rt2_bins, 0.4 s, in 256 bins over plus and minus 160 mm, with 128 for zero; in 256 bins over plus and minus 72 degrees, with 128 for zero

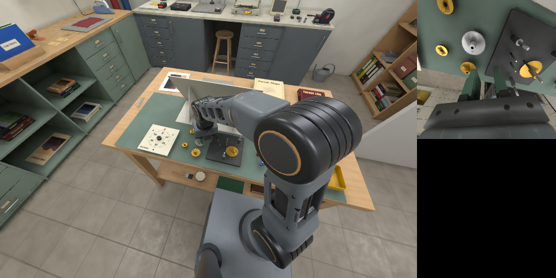R 355 286 103, 0 -1 -100, 47 -88 1, 28. Camera 9 184 630, 55 14 -83, 25 -97 0

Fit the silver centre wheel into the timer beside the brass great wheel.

0 146 153 104 128 128 128 180
